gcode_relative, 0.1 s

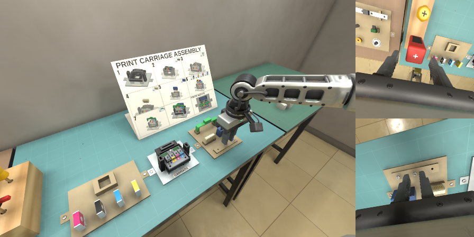R 413 -308 44, -1 0 -100, -26 96 0, 20. L 355 315 248, 0 0 -100, 26 -97 0, 64. Base. Camera 121 -26 451, 73 -23 -65, -30 -95 0

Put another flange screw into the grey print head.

T1 G91 G1 X-0.1 Y-0.1 Z-3.5 A-0.1 B-0.2 C0.0 S20.2
